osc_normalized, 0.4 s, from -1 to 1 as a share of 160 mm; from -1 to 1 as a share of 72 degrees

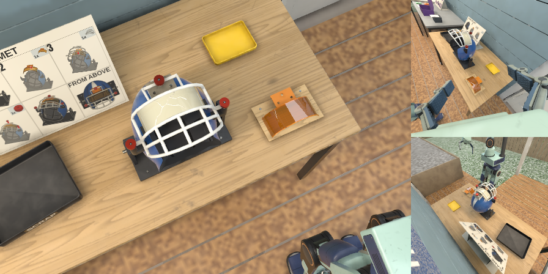R 362 -17 1176, 49 69 -54, 86 -29 41, 138. Base. Camera 104 519 1976, 30 -9 -95, -30 -96 0

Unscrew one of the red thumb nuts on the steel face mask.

[0.047, 0.006, -0.007, -0.018, 0.013, 0.021, -0.91, 0.000, 0.000, 0.000]
